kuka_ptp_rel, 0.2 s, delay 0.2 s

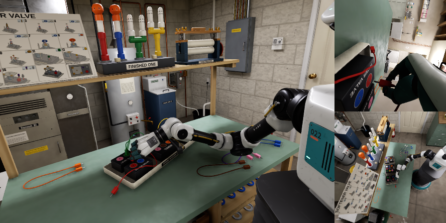R joints 12 41 112 49 -48 -68, 577 -365 103, 78 -31 -55, 42 90 8, 3, tips 15 33 124, 16 56 125, 7 45 63, -10 42 56, -22 41 51. Torso joints 326. Base. Camera 427 356 547, -2 -95 -32, -100 4 -6

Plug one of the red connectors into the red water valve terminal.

PTP_REL {A1 -1.00, A2 -0.35, A3 -0.25, A4 -0.30, A5 1.62, A6 -0.93}
GRIP(0.4)
